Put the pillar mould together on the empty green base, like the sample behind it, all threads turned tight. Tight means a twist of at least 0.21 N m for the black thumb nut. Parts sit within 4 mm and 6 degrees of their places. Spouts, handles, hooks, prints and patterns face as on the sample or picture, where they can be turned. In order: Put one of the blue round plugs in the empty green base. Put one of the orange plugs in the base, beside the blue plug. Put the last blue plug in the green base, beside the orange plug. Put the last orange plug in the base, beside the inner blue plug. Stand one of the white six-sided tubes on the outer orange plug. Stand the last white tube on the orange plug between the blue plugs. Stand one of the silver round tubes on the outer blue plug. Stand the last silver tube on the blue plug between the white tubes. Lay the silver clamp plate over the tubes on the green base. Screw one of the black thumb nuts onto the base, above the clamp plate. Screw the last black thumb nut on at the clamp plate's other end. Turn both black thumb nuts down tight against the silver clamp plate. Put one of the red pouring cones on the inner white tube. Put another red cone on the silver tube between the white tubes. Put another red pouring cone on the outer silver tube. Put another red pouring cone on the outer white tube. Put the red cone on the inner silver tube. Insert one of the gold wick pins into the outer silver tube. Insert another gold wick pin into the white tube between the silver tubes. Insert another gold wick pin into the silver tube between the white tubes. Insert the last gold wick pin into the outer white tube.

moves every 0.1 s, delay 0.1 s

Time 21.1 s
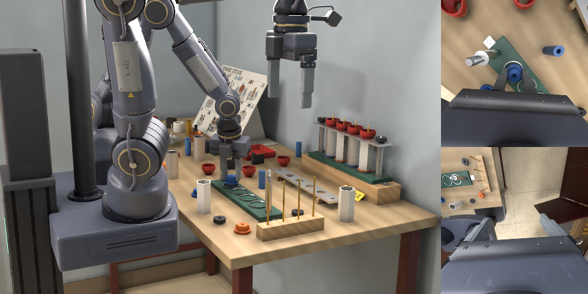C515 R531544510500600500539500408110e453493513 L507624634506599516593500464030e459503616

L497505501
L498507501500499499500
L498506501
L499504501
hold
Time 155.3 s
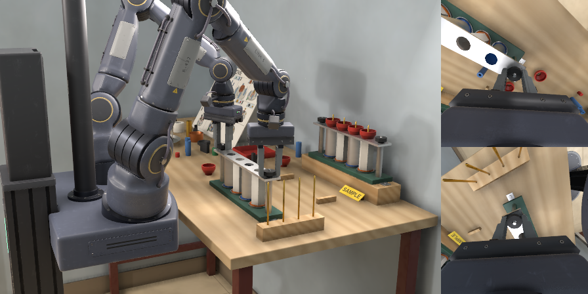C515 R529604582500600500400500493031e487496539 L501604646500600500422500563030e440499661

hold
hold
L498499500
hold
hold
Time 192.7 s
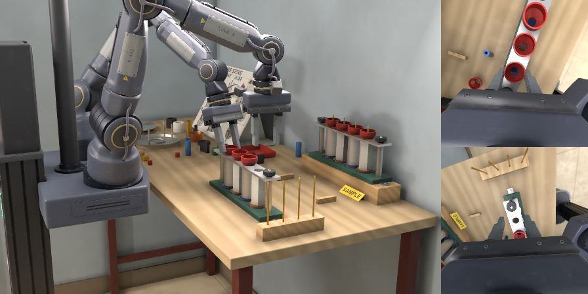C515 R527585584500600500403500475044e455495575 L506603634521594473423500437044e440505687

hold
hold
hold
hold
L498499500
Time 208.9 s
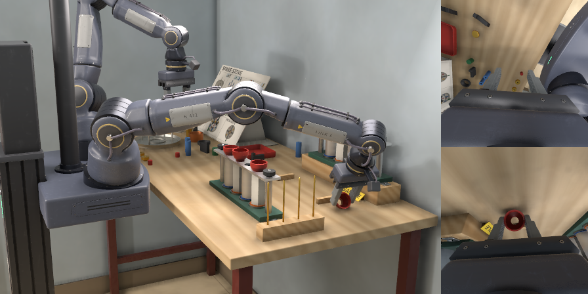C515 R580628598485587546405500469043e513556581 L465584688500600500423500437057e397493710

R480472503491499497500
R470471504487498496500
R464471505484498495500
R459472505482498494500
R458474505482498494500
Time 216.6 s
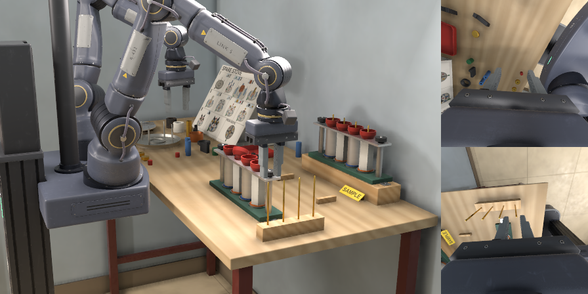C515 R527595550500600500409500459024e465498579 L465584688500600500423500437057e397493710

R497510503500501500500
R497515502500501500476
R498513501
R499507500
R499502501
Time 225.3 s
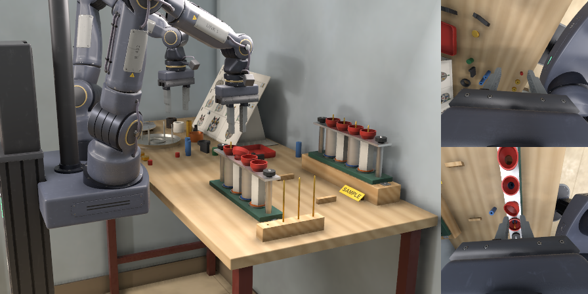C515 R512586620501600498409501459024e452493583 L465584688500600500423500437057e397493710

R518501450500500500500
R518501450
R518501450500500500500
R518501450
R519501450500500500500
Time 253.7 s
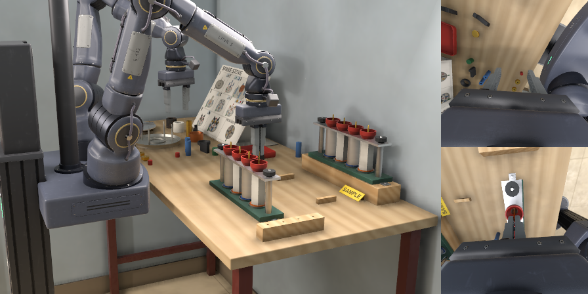C515 R523595596501600497409500459003e458495580 L465584688500600500423500437057e397493710

R498509499
R498510499
R498509499
R498508500
hold
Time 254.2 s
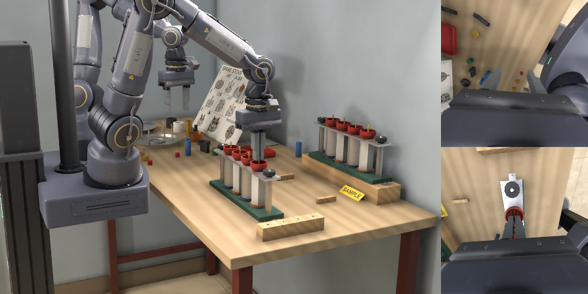C515 R523598596501600497409500459003e460495581 L465584688500600500423500437057e397493710

hold
hold
R498504499
R498503500
R498501500
R498500500500500500518
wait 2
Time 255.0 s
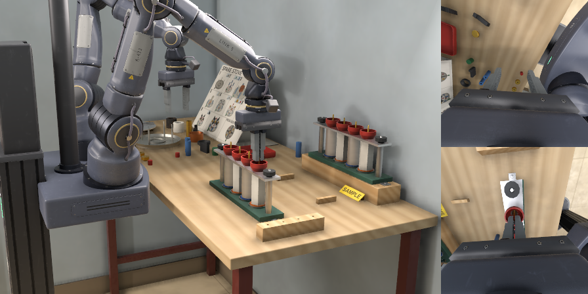C515 R523598596502600497409500459003e460495581 L465584688500600500423500437057e397493710

hold
R499500500
hold
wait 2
R499498500
R499495500
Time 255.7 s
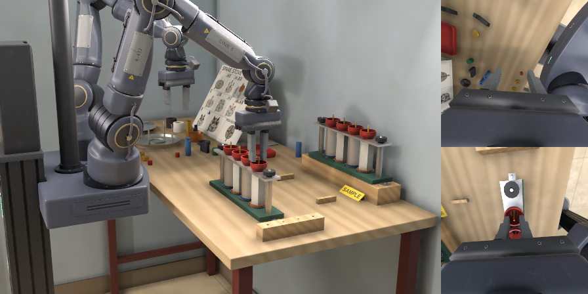C515 R523599596501600497409500459021e460495581 L465584688500600500423500437057e397493710

R497487500
R494478499500500500539
R485470498
R475465496501500501500
R465464495
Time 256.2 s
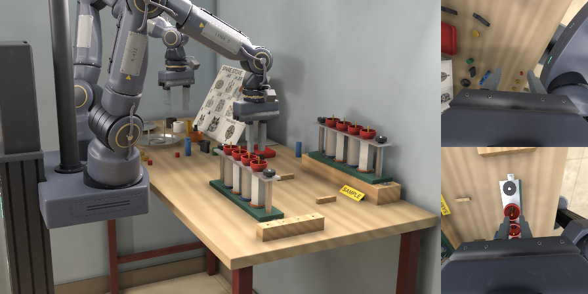C515 R519589596501600497409500459027e450494573 L465584688500600500423500437057e397493710

R461468494501500501500
R465475495501500501500
R472481496501500501500
R482489498
R491495499
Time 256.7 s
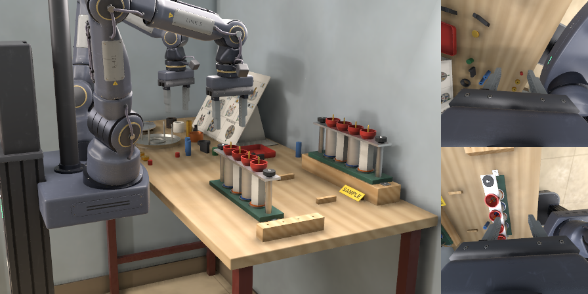C515 R503575593500600500409500459060e434497559 L465584688500600500423500437057e397493710

hold
hold
hold
hold
hold
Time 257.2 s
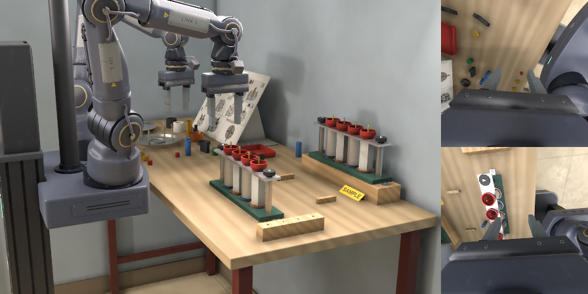C515 R502574593500600499409500459060e434497558 L465584688500600500423500437057e397493710

hold
hold
hold
hold
hold
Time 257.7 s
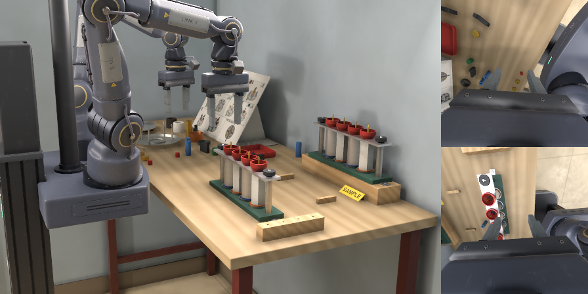C515 R502574593500600499409500459060e434497558 L465584688500600500423500437057e397493710

done
